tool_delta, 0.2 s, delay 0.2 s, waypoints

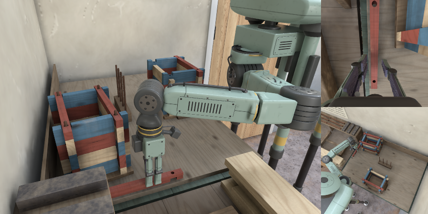R -24 478 488, 0 100 0, -36 0 93, 38. Base. Camera 1340, 1 47 88, 100 -1 0

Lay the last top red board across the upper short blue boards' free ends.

R499500520501500501471 B500500500
